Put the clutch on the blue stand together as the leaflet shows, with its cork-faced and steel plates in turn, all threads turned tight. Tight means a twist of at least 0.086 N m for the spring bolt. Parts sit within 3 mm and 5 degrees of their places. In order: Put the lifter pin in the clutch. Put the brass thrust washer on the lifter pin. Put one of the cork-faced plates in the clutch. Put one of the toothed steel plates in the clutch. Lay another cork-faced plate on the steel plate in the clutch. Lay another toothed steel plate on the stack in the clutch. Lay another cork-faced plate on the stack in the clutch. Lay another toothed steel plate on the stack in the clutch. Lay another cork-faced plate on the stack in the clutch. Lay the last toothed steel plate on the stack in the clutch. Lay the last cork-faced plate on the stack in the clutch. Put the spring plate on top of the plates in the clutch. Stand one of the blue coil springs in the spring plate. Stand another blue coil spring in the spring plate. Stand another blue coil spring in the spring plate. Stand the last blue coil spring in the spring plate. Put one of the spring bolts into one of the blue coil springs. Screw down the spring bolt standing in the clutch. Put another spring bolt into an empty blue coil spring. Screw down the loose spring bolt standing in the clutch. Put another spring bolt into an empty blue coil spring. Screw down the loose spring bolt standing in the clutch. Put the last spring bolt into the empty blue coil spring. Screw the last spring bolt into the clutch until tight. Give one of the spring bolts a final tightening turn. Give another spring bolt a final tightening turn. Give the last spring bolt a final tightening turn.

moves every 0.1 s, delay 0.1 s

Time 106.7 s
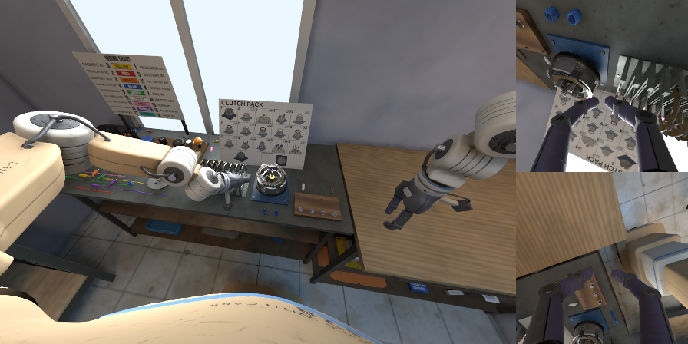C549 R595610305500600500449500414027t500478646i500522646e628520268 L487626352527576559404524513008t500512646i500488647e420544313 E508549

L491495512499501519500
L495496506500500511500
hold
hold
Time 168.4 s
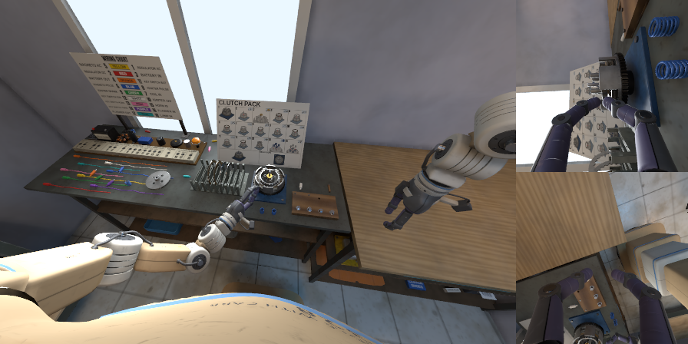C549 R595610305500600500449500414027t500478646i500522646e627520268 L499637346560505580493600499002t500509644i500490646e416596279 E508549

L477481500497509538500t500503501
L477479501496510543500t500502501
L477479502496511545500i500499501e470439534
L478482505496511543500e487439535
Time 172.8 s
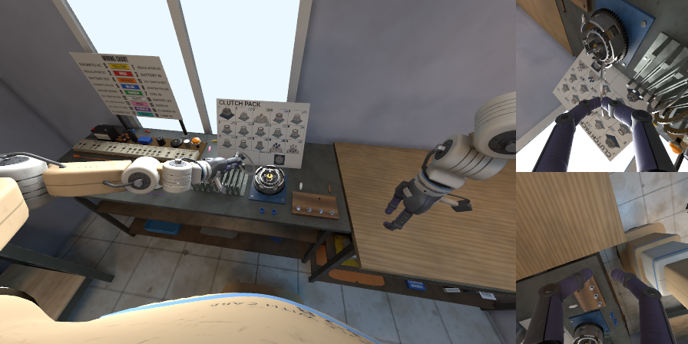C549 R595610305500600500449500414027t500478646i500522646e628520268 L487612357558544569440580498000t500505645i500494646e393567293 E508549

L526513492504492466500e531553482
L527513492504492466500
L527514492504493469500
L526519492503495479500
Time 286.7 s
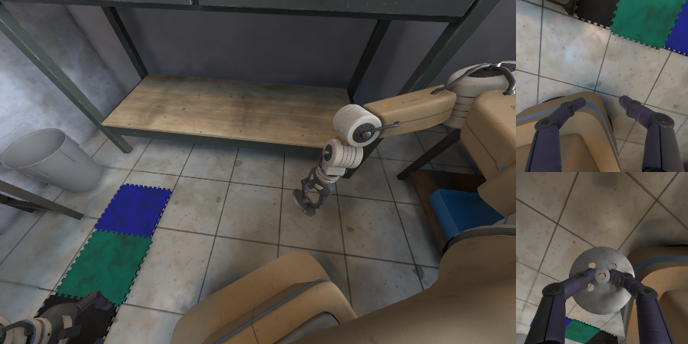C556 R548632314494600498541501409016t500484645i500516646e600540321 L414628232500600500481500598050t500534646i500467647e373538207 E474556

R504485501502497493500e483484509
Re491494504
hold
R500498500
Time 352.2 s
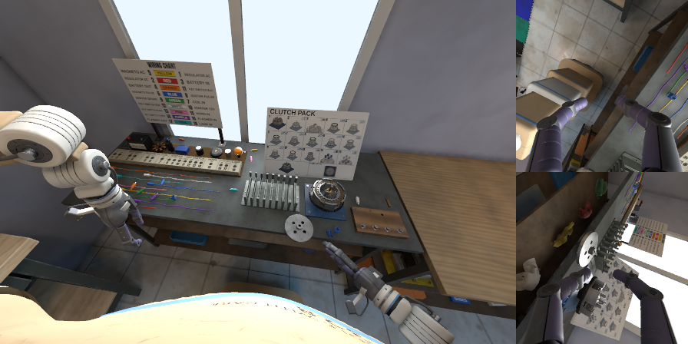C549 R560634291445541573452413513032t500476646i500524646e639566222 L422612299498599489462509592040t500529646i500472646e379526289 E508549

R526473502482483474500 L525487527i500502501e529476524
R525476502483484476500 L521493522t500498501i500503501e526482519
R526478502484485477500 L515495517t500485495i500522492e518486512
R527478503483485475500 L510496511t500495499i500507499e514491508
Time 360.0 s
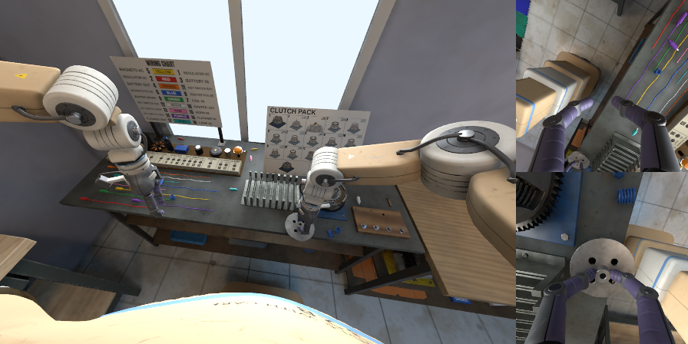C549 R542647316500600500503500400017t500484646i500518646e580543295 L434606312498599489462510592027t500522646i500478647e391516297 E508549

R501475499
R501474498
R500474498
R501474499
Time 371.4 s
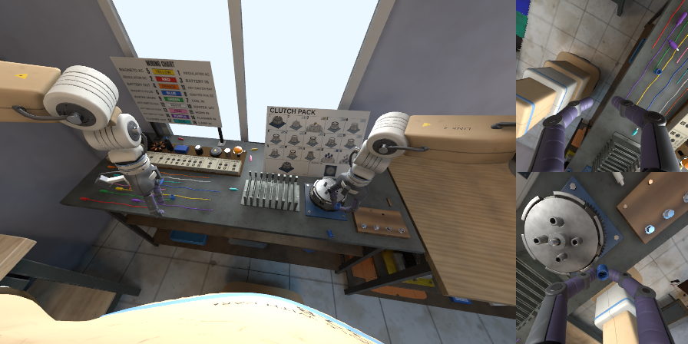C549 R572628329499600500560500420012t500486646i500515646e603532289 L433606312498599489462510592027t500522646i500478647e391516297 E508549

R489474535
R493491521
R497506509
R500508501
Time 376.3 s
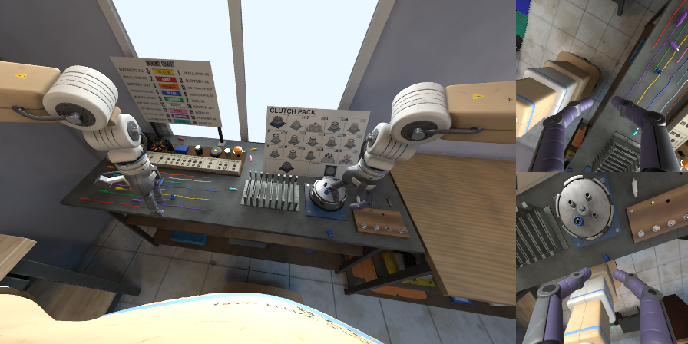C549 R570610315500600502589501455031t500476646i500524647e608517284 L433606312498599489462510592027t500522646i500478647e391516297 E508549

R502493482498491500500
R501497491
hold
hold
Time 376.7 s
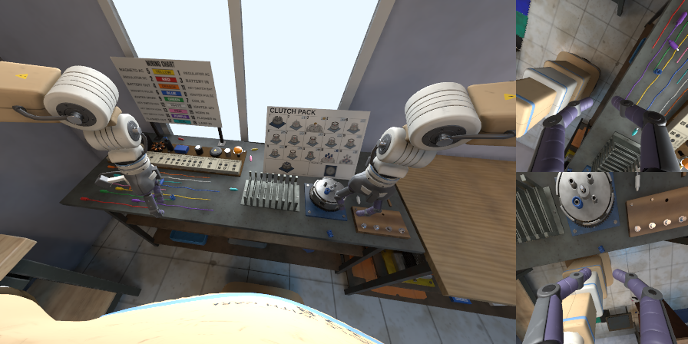C549 R570609310500600500593500462031t500476646i500524647e610515282 L433606312498599489462510592027t500522646i500478647e391516297 E508549

hold
hold
hold
B495497506
B486491516
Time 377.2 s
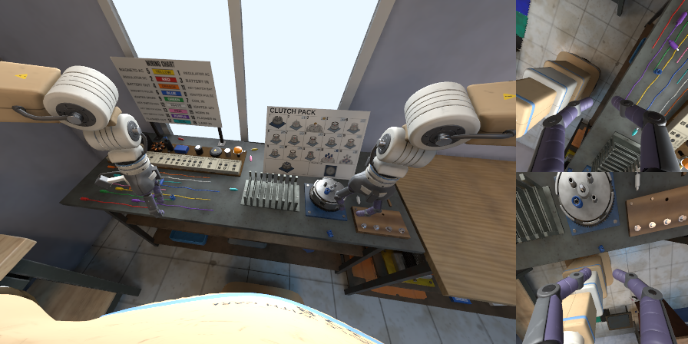C549 R570609310500600500593500462031t500476646i500524647e610515281 L434607311498599489462510592027t500522646i500478647e391516296 E508549

B476484526
B467478536
B460473545
R501499499 B453468553
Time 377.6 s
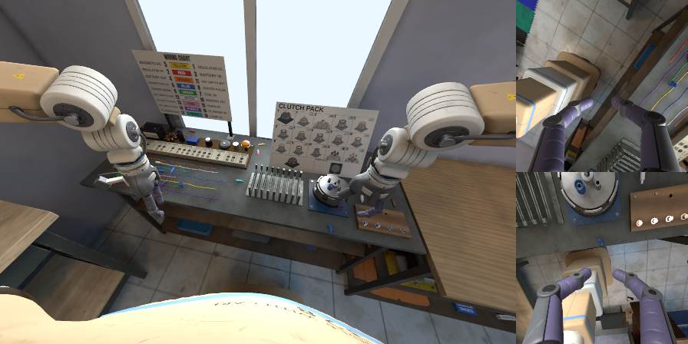C549 R570609310500600500593500462031t500476646i500524647e610515282 L434606311498599489462509592027t500522646i500478647e391516296 E508549

B448464559
B447463560
B446462562
B446462562
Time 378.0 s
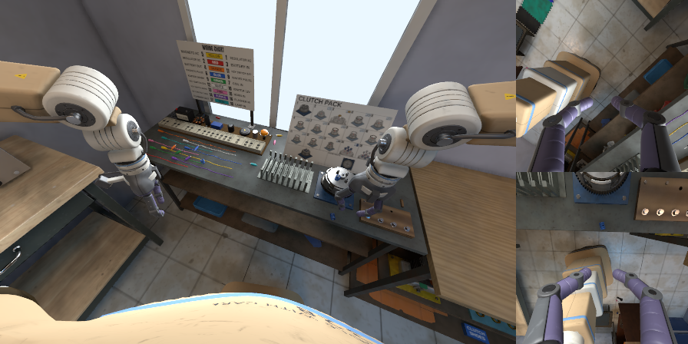C549 R570609310500600500593500462031t500476646i500524647e610515282 L434606312498599489462510592027t500522646i500478647e391516297 E508549

B449464558
B454469551
B460473545
B468478536
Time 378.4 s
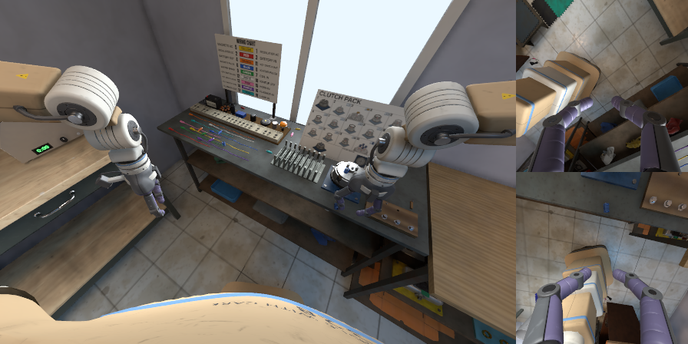C549 R570609311500600500593500462031t500476646i500524647e609515283 L433606312498599489462509592027t500522646i500478647e391516298 E508549

B478485525
B488492514
hold
hold
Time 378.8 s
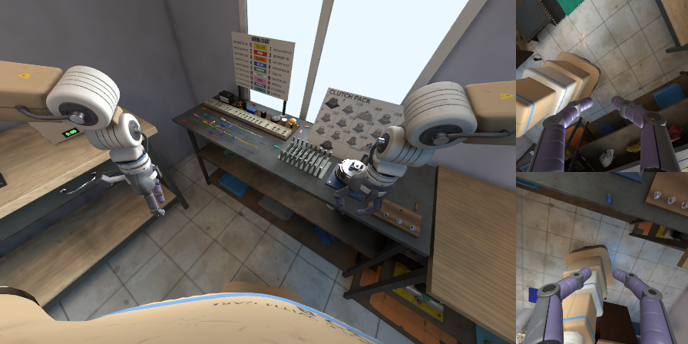C549 R570609311500600500593500462031t500476646i500524647e609516284 L433606313498599489462509592027t500522646i500478647e391516299 E508549

hold
hold
hold
hold
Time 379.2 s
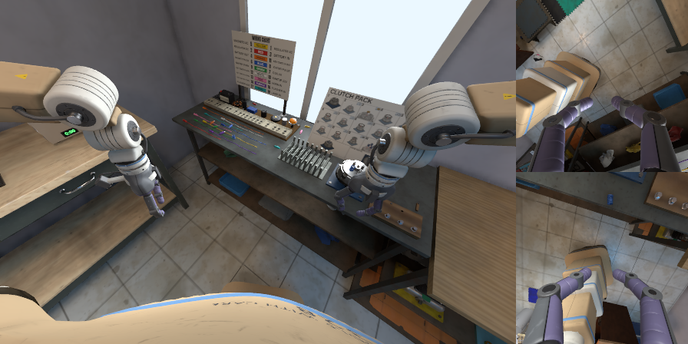C549 R570609310500600500593500462031t500476646i500524647e610515282 L433606312498599489462510592027t500522646i500478647e391516297 E508549

hold
hold
hold
hold
R504508505507500497500
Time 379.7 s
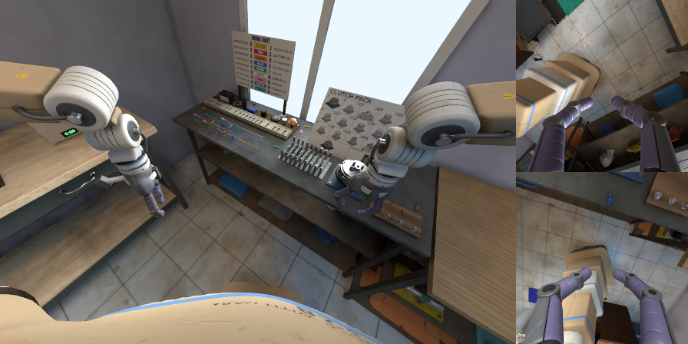C549 R570609310500600500593500462031t500476646i500524647e610515282 L433606312498599489462510592027t500522646i500478647e391516297 E508549

R509519513516500494500
R514532523526500490500
R518541530534500487500
R520546534538499485500e486554516
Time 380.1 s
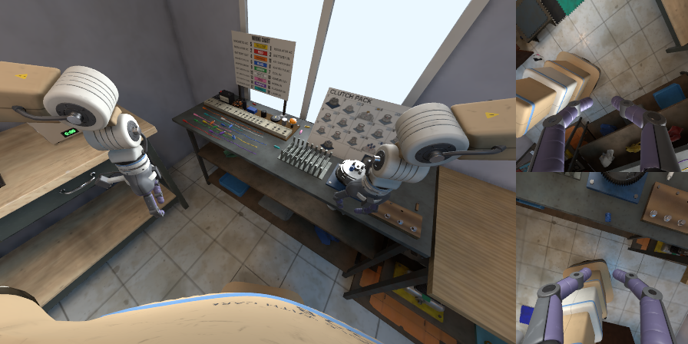C549 R575619319511596527593500462031t500476646i500524647e608524286 L433606312498599489462510592027t500522646i500478647e391516297 E508549

R518545534538499486500e490573507
R517543530536499486500e493576499
R517540525533499487500
R515530519527500489500
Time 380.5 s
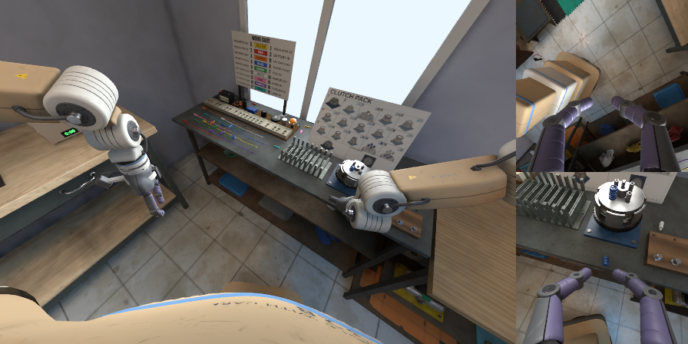C549 R583638334527567569593500463031t500476646i500524647e602551287 L433606312498599489462510592027t500522646i500478647e391516297 E508549

R510518514520499492500
R504508507511499496500
hold
hold
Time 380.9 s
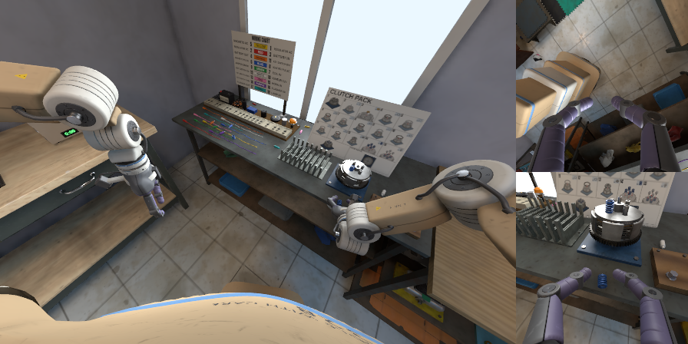C549 R586645340533547582593500463031t500476646i500524647e595558288 L434606312498599489462510592027t500522646i500478647e391516297 E508549

hold
R501499499
hold
R501502499
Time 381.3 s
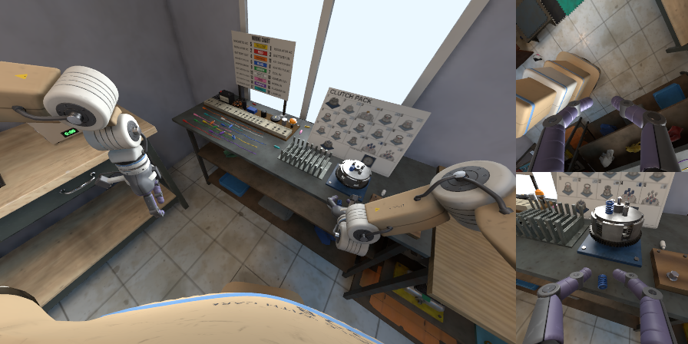C549 R586645340532547582593500463031t500476646i500524647e595558289 L433606312498599489462510592027t500522646i500478647e391516297 E508549

R502509500e496505500
R501514499500499500500e501508497
R501513499e507510494
R501511499e507511493
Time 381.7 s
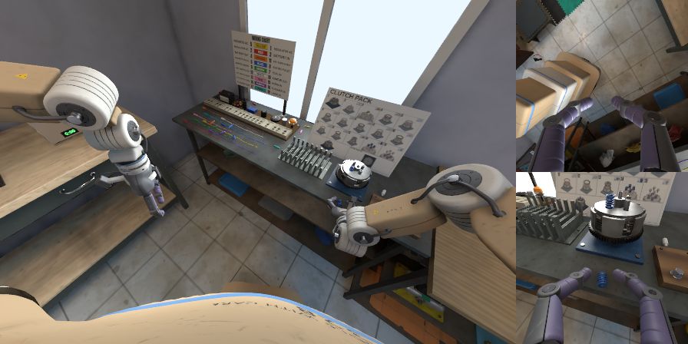C549 R587650340532547582593500464031t500476646i500524647e595562287 L434606312498599489462510592027t500522646i500478647e391516297 E508549

R501511498e506511493
R501508498t500506500i500494500e503508495
hold
Rt500506500
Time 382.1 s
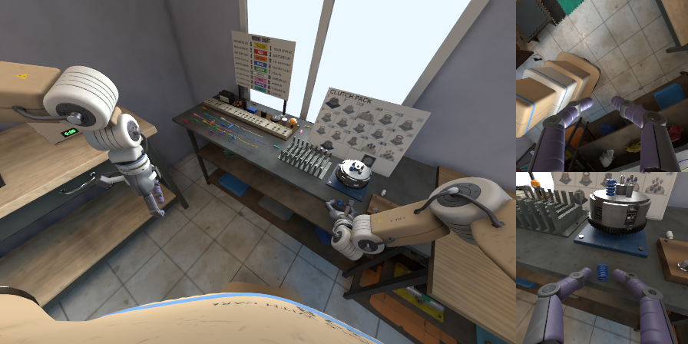C549 R587654340532547582593500464026t500479646i500522647e597565285 L433606312498599489462510592027t500522646i500478647e391516297 E508549

Rt500506500i500494500
Rt500506500i500494500
Rt500506500i500494500
Rt500501499i500498499
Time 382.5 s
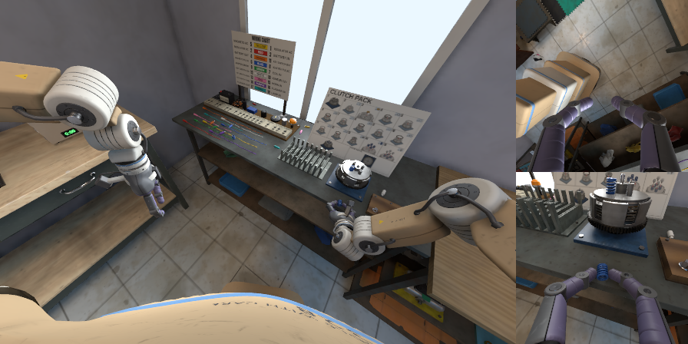C549 R587654340532547582593500464014t500485647i500516647e597565285 L433606312498599489462510592027t500522646i500478647e391516297 E508549

Rt500504498i500493497
Rt500507497i500488495
Rt500510496i500486494
R500497499i500487495
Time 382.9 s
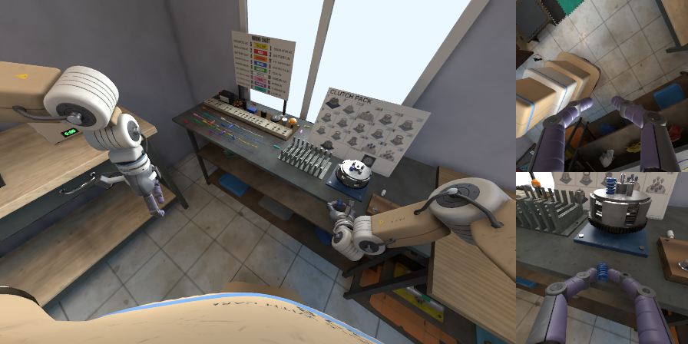C549 R587654340532547582593500464012t500486646i500515647e597565285 L433606312498599489462510592027t500522646i500478647e391516297 E508549

R500493499i500487495
R500490499
R501489499
R501483499499500501500
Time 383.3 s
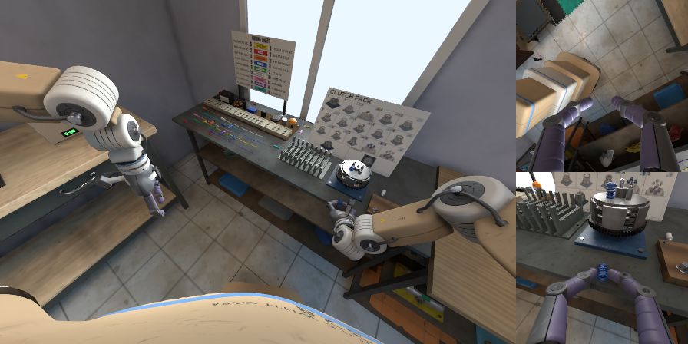C549 R587651340532547582593500464012t500486646i500515646e599563285 L433606312498599489462510592027t500522646i500478647e391516297 E508549

R501473499
R500468500492500503500
R499467501481500507500e543481482
R501466503474500511500e535480484
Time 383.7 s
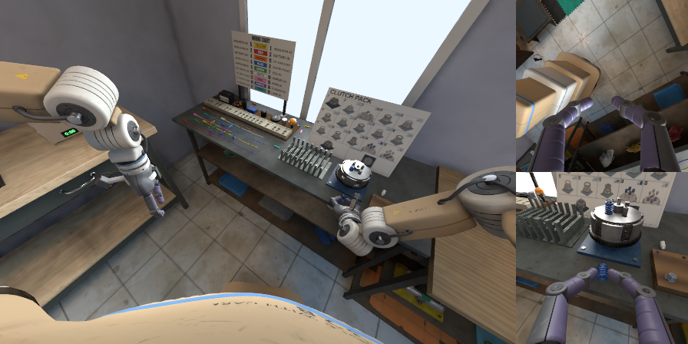C549 R587641340530555578593500464012t500486646i500515646e611555282 L434606312498599489462510592027t500522646i500478647e391516297 E508549

R504463503467500513500e518471495
R505457503459500515500
R504457501457501515500
R501461499462501514500e469459522 Le502500501
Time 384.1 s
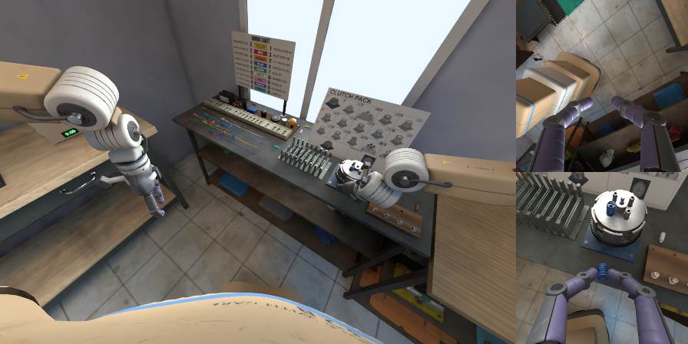C549 R587628341518586548594500465012t500486646i500515646e616544281 L433607312498599489462510592027t500522646i500478647e391516297 E508549

R499468499469501512500e460465524
R499476500479501508500e458476520
R499484501488501505500
R500492500
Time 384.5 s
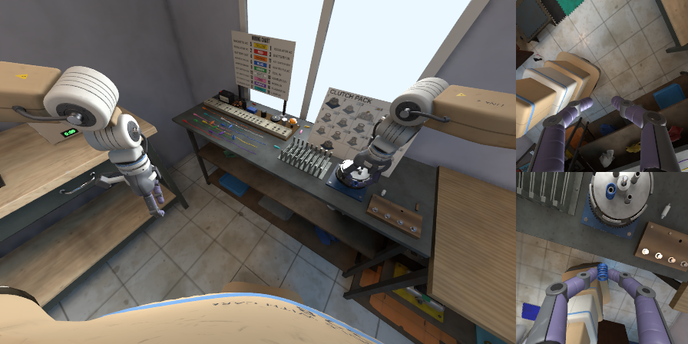C549 R587614340501600503593500464012t500486646i500515646e601528289 L433606311498599489462510592027t500522646i500478647e391516297 E508549

hold
R501499497499500500500
hold
R500499498500500500500
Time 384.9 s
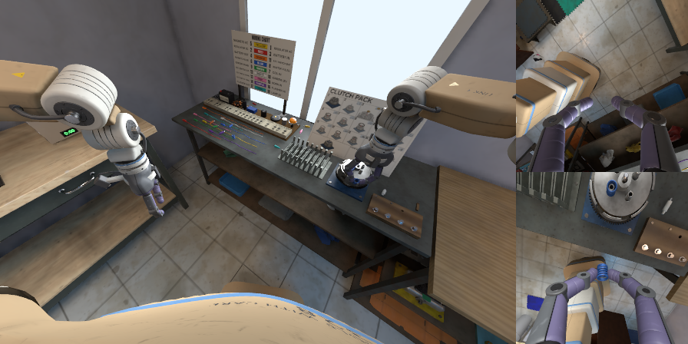C549 R587613341500600500593500464012t500486646i500515646e599528290 L433606311498599489462510592027t500522646i500478647e391515297 E508549

hold
R501499498500501500500
R502500499500507501500
R503500501499515502500e490499503
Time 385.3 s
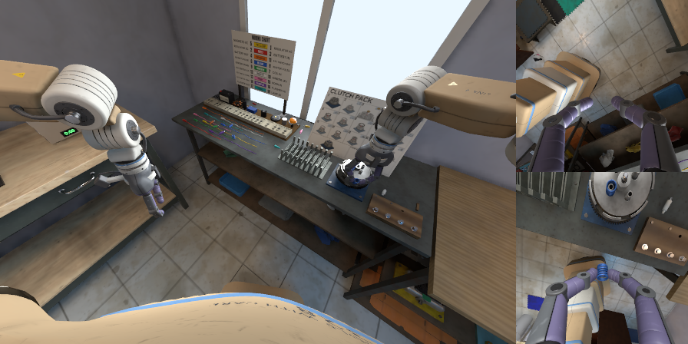C549 R587613341499600500592500460012t500486646i500515646e599528290 L433606311498599489462510592027t500522646i500478647e391515297 E508549

R506500504497526503500
R508499507497535503500e477508508
R509501507496542504500e472514508
R510500508496544504500e472516509
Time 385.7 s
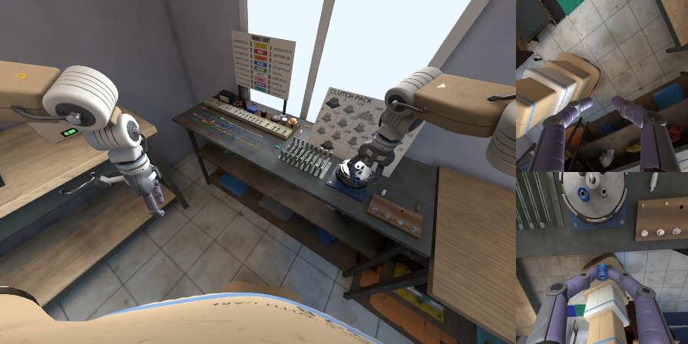C549 R590614343494600497569501427012t500486646i500515646e594530292 L433606312498599489462510592027t500522646i500478647e391516297 E508549

R510499508498545505500e479520505
R510499508499544505500
R511500507500544506500e503512500
R512501508500545506500e512506497
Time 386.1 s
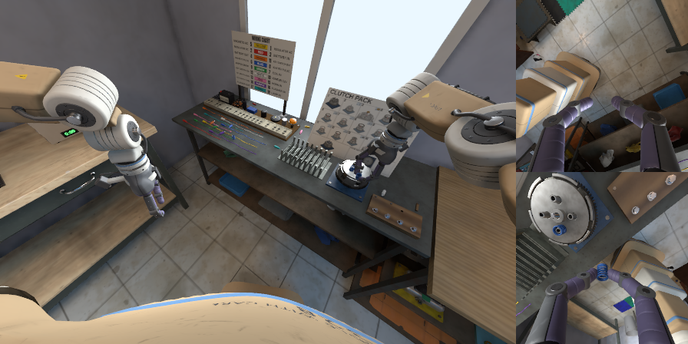C549 R594615349484599501502501400012t500486646i500515646e587538294 L433607311498599489462510592027t500522646i500478647e391516297 E508549

R514502510503546507500e518504496
R513502511505542507500e516505496
R511500507504530505500
R507499503503518503500
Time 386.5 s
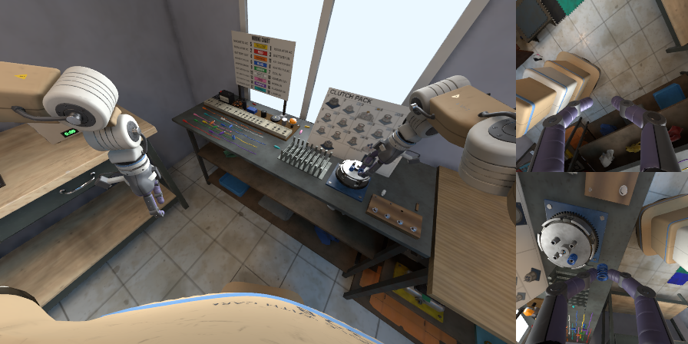C549 R599616355479597516446502416012t500486646i500515646e592540293 L433607311498599489462510592027t500522646i500478647e391516297 E508549

R503499501503512502500
R503500501503511502500
R503500501503511502500e499501500
R504500502503511502500e509496499
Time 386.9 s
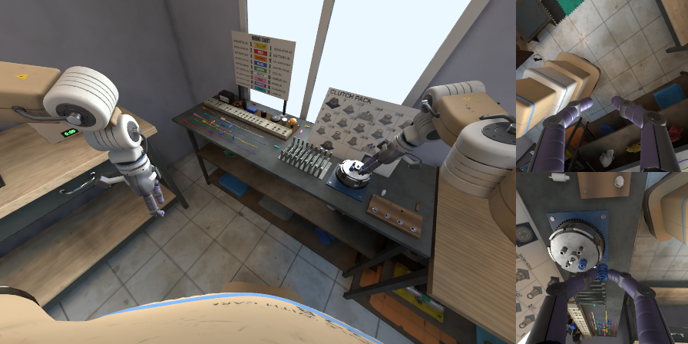C549 R601617357480595524431503427012t500486646i500515646e589541293 L433606311498599489462510592027t500522646i500478647e391516297 E508549

R504500502503511502500e517493496
R504499501502509501500e521495494
hold
R500497497500501500500
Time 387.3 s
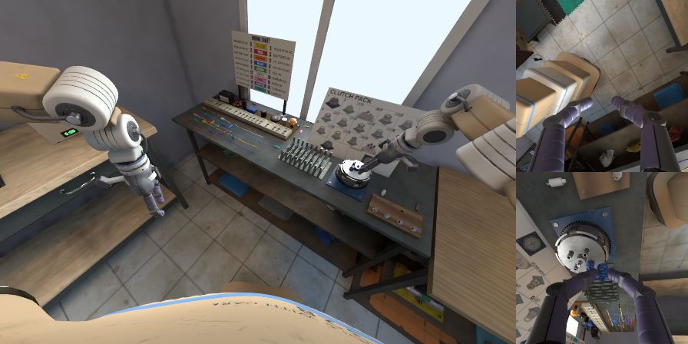C549 R603617359481594528423503436012t500486646i500515646e594539292 L433606311498599489462510592027t500522646i500478647e391516297 E508549

hold
hold
hold
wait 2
R507494503502505499500
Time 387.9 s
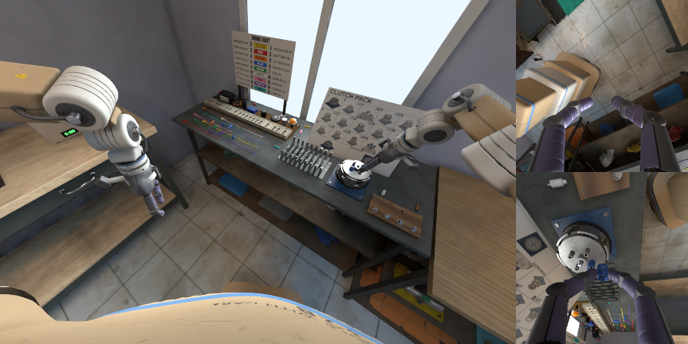C549 R603617359481594528423503436012t500486646i500515646e595539292 L433606311498599489462510592027t500522646i500478647e391516297 E508549

R514490510504509497500e515503494
R516489512505510497500e517504494
R515489511505510497500e510502496
R512490510505509498500e507501497
